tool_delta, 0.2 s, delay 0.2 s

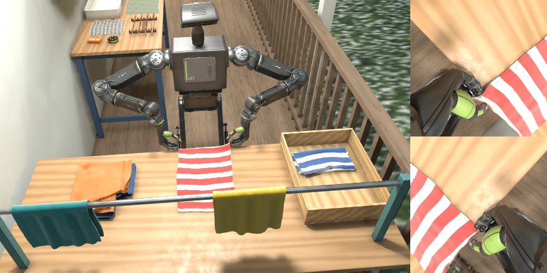R -179 1284 1399, 87 48 -11, -49 82 -30, 24, tips 15 27 124, 21 67 125, 4 66 125, -13 67 122, -27 69 110. L 94 1286 1416, -86 48 -20, -52 -83 23, 24, tips 15 -27 124, 21 -66 125, 4 -67 126, -12 -67 122, -27 -69 109. Base. Camera 2119, -2 66 75, 100 3 0

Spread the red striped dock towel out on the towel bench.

R502509481t500500500i500500500m500500500r500501501l500500500 L502491481500500500501t500501500i500499500m500500499r500500500l500500500 B500500500
